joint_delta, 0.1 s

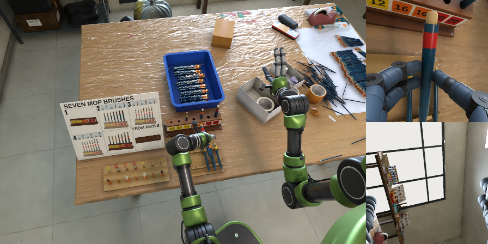R joints 25 5 131 0 -70 0, 598 -462 1159, 88 -41 26, -23 11 97, 126, tips 0 -75 146, 12 74 147, -12 74 147. L joints -21 18 88 63 -84 83, 563 -125 874, 24 -50 -84, -44 -82 36, 11, tips 0 14 145, 12 -14 146, -12 -14 147. Torso joints 583. Base. Camera 195 296 1912, 41 -32 -85, -57 -82 3

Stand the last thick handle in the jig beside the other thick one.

Rt500500500i500500500m500500500 L463468566457598454489t500491497i500508497m500508497 B500500500
